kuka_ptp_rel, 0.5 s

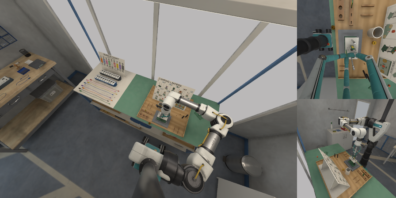R joints 88 24 -93 108 -94 87 -66, 391 22 186, 0 0 -100, 86 -51 0, 0, tips 0 -6 199, 7 4 200, -4 2 199. Torso joints 488. Base. Camera 37 21 1135, 43 20 -88, 42 -91 0

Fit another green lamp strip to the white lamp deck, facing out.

PTP_REL {A1 -0.16, A2 -0.33, A3 -0.06, A4 -1.30, A5 -0.04, A6 -0.17, A7 -1.46}
